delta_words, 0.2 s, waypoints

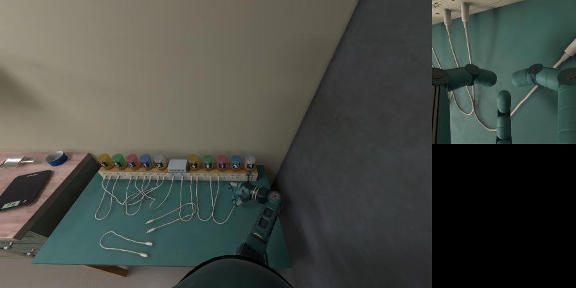R 95 748 410, -47 81 35, 65 59 -48, 22, tips 0 -19 137, 17 10 136, -17 10 136. Base. Head 17 43. Camera 801, 0 68 73, 100 0 0

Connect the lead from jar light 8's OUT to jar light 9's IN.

R right 8 up 2 away 2 tipaway 1 ccw 2 tipright 7t500500500i500500501m500500501 B501500500 E499500
